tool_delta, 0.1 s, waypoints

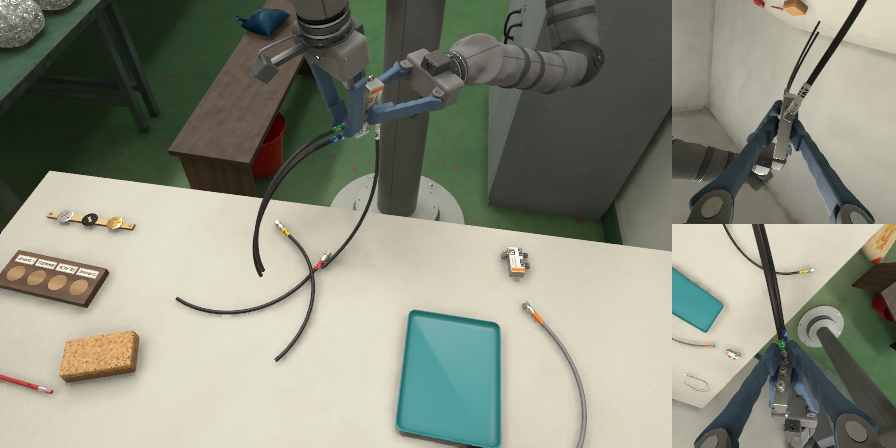R -1 475 571, 13 98 11, -65 0 76, 10. L 33 467 596, -76 -12 -63, 61 19 -77, 16. Camera 753, -3 78 62, 100 4 0

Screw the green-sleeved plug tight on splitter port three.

R500500500500500500490 L499498500500500514484
